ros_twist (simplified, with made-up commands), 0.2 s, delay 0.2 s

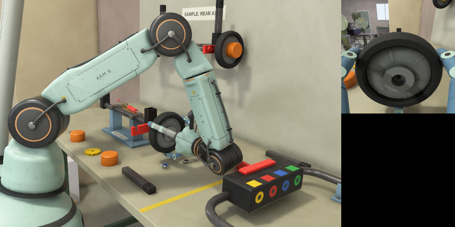R 353 2 100, -1 100 1, 86 1 -50, 132, tips 0 -74 148, 63 38 147, -63 38 147. Base. Camera -231 -784 422, 58 77 -25, 80 -60 2

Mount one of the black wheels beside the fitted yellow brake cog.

twist: {linear: {x: 0.002, y: 0.062, z: 0.004}, angular: {x: 0.00, y: 0.00, z: 0.00}}
gripper: {position: 0.117}
thumb: {thumb_x: 0.000, thumb_y: 0.000, thumb_z: 0.000}
index: {index_x: 0.000, index_y: 0.000, index_z: 0.000}
middle: {middle_x: 0.005, middle_y: 0.001, middle_z: 0.000}
cmd_vel: {linear: {x: 0.000, y: 0.000}, angular: {z: 0.00}}
